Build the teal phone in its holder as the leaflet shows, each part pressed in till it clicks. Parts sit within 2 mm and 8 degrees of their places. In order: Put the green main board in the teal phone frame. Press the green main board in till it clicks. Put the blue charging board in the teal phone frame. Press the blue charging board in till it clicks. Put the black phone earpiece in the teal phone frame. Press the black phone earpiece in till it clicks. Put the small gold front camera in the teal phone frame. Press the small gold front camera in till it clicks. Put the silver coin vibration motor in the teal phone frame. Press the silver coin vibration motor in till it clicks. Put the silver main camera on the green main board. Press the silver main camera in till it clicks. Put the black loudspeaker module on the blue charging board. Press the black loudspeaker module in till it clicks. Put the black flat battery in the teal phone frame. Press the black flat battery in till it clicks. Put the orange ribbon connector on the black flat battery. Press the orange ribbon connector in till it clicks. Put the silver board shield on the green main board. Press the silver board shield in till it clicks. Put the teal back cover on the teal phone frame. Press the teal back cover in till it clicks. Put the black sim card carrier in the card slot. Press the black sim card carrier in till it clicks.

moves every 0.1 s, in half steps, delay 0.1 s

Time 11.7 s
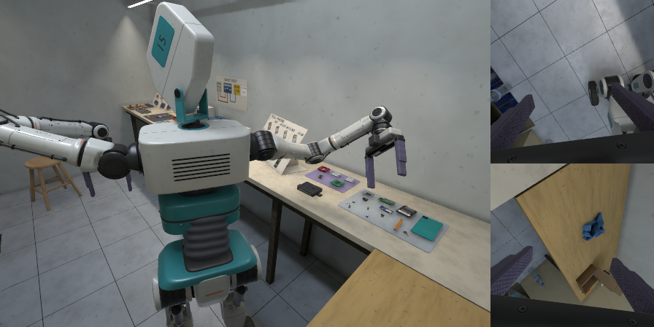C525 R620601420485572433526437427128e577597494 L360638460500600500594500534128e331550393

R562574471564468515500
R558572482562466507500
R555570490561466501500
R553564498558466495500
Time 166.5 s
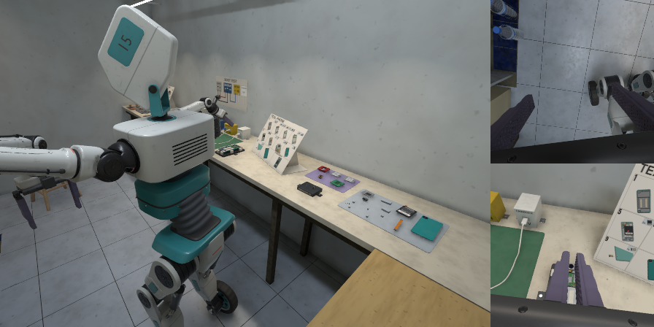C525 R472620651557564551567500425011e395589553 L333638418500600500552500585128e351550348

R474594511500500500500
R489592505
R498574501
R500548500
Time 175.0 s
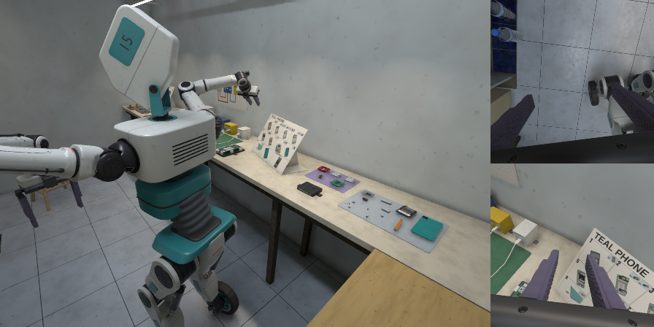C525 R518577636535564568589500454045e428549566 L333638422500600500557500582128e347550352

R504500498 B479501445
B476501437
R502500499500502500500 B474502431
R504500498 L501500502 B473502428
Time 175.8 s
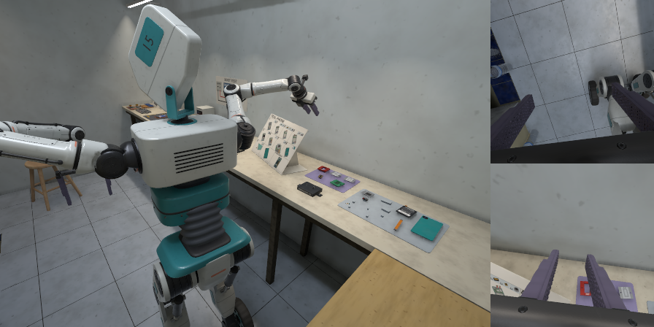C525 R603577572560564548562500422045e493549544 L347638451500600500585500553128e331549383

B478501440
B481501448
R499500503 L500500500 B485501458
B488501469
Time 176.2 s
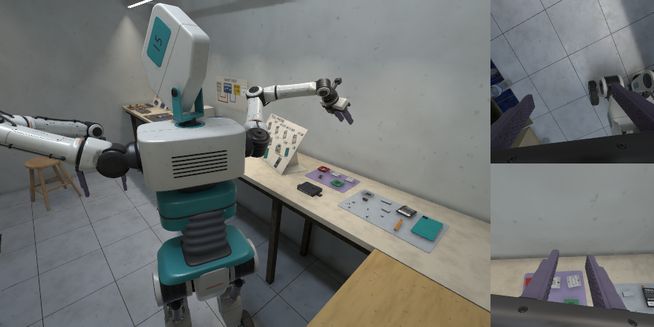C525 R630577535567564537548500412045e515549528 L357638461500600500593500537128e329549396

R497500504 L497502499 B493500481
R497500504 B497500492
R498500505 L498500501
hold
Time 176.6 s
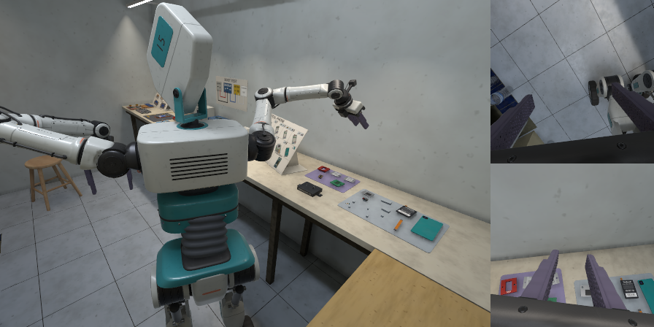C525 R636577524569564533543500410045e519549524 L359638463500600500595500532128e328549398

hold
L502500499
R500500500500498500500
hold
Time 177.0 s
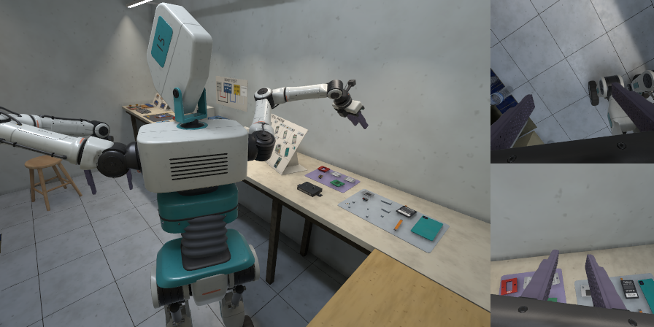C525 R636577525569564533543500410045e519549524 L359638463500600500595500532128e328550398

R499500498
hold
hold
R504516491500496500500
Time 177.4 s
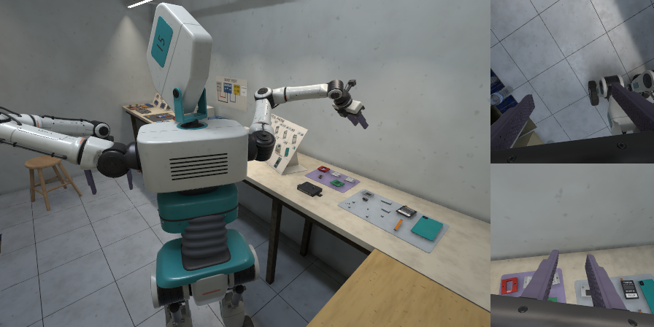C525 R636577524569564534544500410045e519549524 L359638463500600500595500532128e328550398

R508534480501492497500
R513556464501486497500
R518570455501482497500
R520578452503480496500
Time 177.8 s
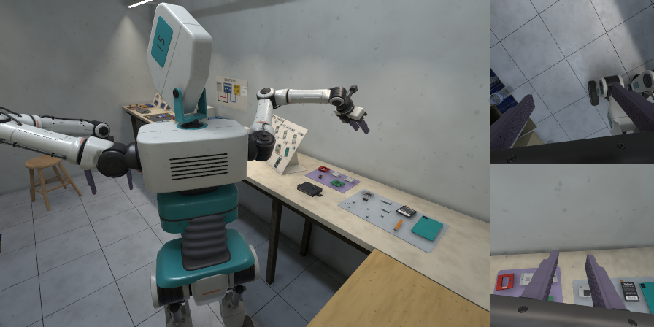C525 R638586519567563540551500414045e526548523 L359638463500600500595500532128e328550398

R519580453503480496500
R518580455503480496500
R518580455501480497500
R518582455501482497500
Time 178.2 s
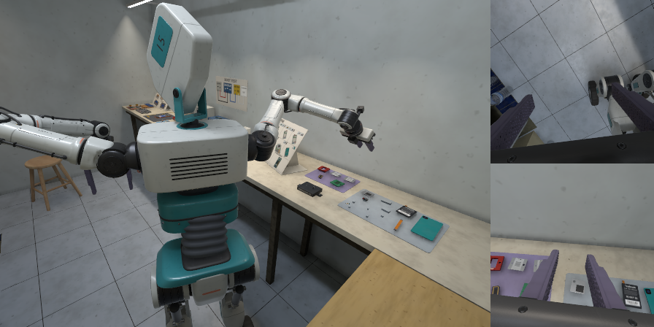C525 R642604509561560551564500423045e544551518 L359638463500600500595500532128e328550398

R515584459503484496500
R513586464502484499500
R513588469502486499500
R510592475502490499500
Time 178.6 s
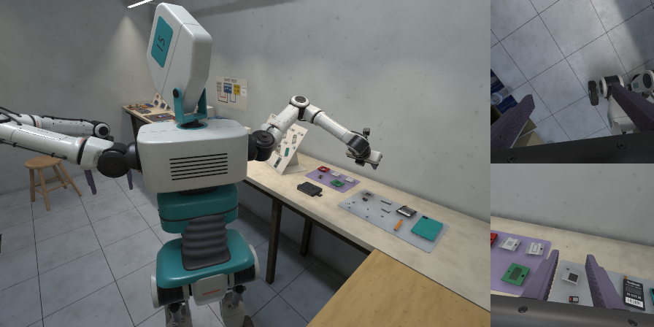C525 R645623500555558560573500432045e562558509 L359638463500600500595500532128e328550398

R504594482500494500500
R502594490
R500592496
R499570498500500500500
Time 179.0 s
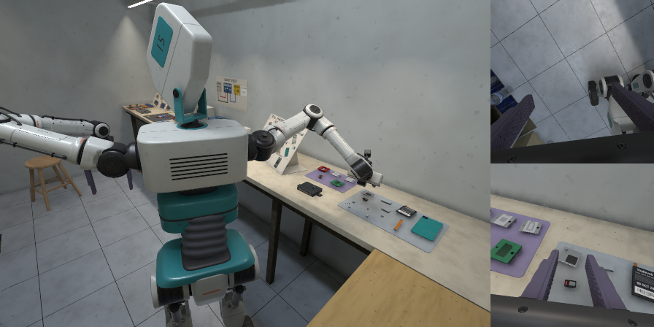C525 R646644497553557563576500435045e571565502 L359638463500600500595500532128e328550398

R499546498
R499522498
hold
R500500500
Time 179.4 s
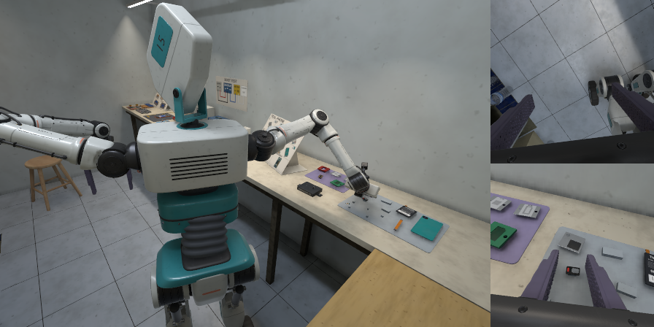C525 R646653497553557563576500435045e574567499 L359638463500600500595500532128e328550398

hold
R502502499500500500490
R506510499
R510520497497500499500
R508522498
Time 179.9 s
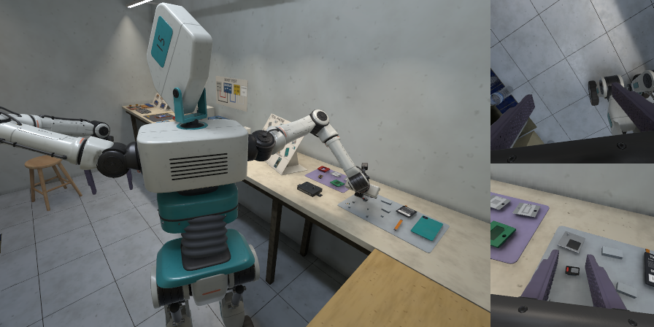C525 R647655496553557563576500435045e575568498 L359638463500600500595500532128e328550398

R502518499
R499512498
R500508500
hold
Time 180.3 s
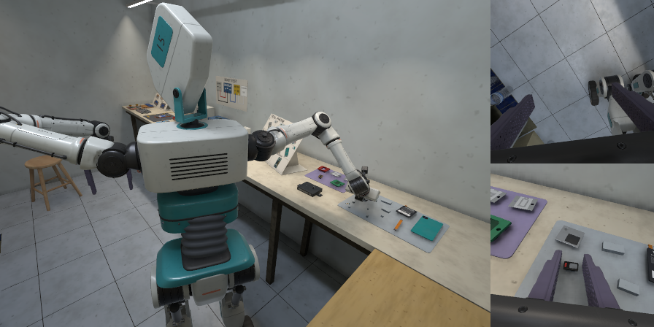C525 R648658496553558562576499435035e576569497 L359638463500600500595500532128e328550398

hold
hold
R500500500500500500497
R500500500500500500496
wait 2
R500500500500500500497
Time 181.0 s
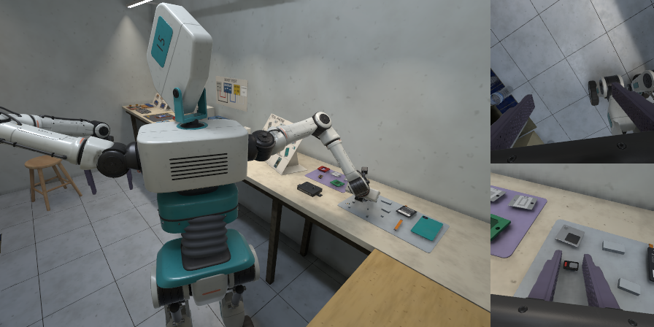C525 R648659496553558562576499435031e576569497 L359638463500600500595500532128e328550398

hold
R500500500500500500497
hold
R500500500500500500497
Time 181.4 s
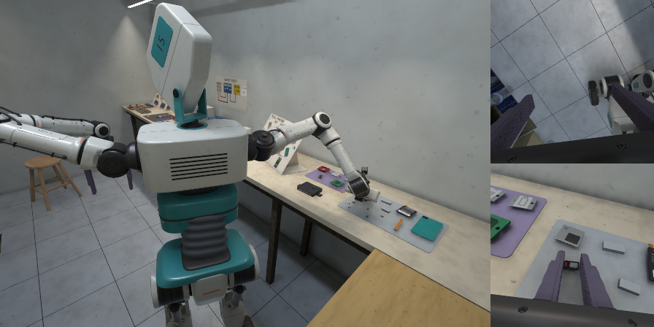C525 R648659496553558562576499435025e576569497 L359638463500600500595500532128e328550398

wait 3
R500482500
R500458500
R500432500e478474522
R500414500
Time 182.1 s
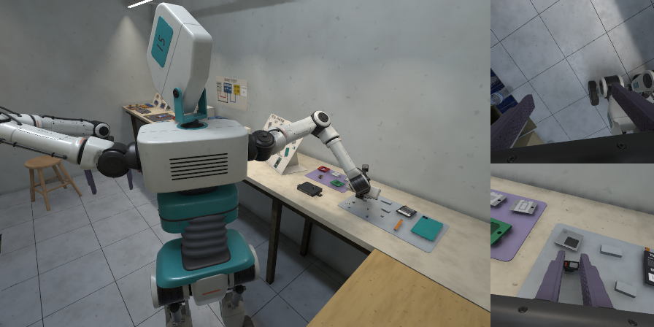C525 R648652496553558562576499435025e573566500 L359638463500600500595500532128e328550398

R498406501
R497406504500502500500
R488408513502506499500
R479412520502510499500
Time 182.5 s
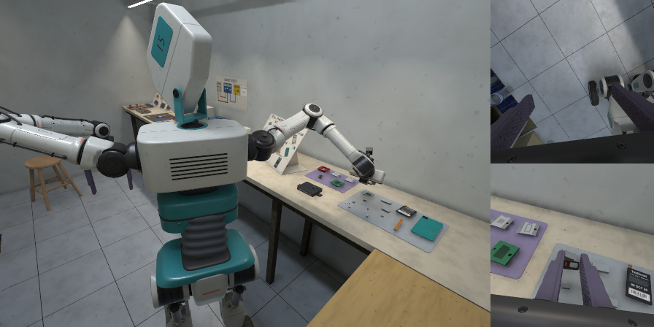C525 R647631497554558561575499434025e564559508 L359638463500600500595500532128e328549398

R469416527500512500500
R464420531500514500500
R463422534502516499500
R462422535502516499500
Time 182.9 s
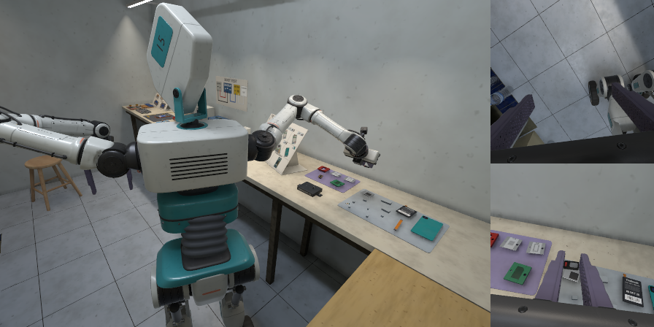C525 R640613503560558555568499427025e546552518 L359638463500600500595500532128e328549398

R462422535500516500500
R460424536501516502500
R458426537501516502500
R457428535500518500500e397492509
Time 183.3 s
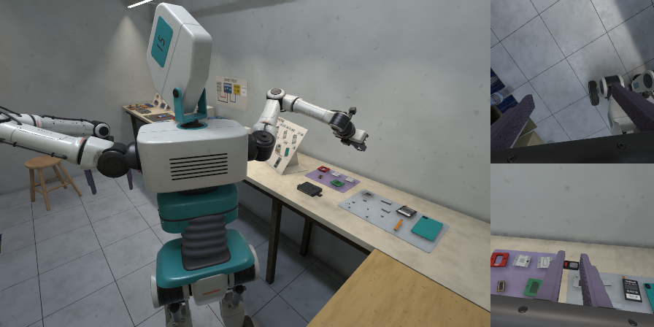C525 R631595511567558547558500418025e523548523 L359638463500600500595500532128e328549398

R456428538500518500500
R458430537500516500500
R468446530500514500500
R479466520500510500500
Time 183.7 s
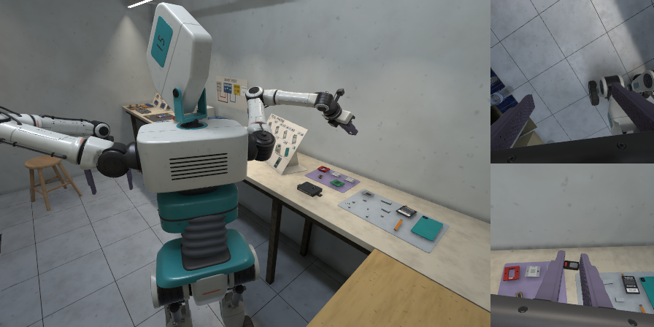C525 R622580518572558538547500411025e503549524 L359638463500600500595500532128e328549398

R491484509
hold
hold
hold
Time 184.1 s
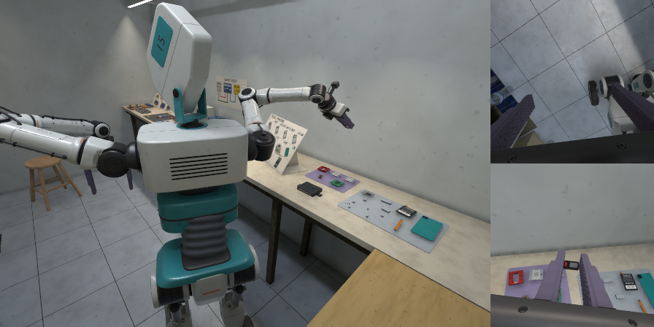C525 R620576520574558535543500410025e501550524 L359638463500600500595500532128e328549398

hold
B502500506
B507500517
B511500530
R496500504 B515501541
